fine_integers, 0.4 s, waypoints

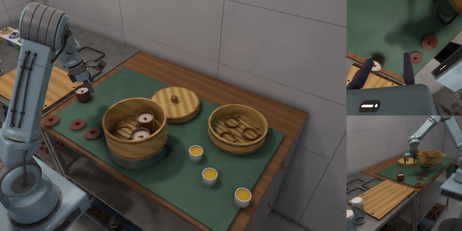R 472 143 155, 14 -25 -96, -67 -74 10, 72. Camera -89 -676 865, 59 44 -68, 58 -81 -3
47224,14312,15531,27476,-10345,3215,7200

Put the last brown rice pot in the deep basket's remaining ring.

50448,24469,8483,30556,-6429,1346,7200
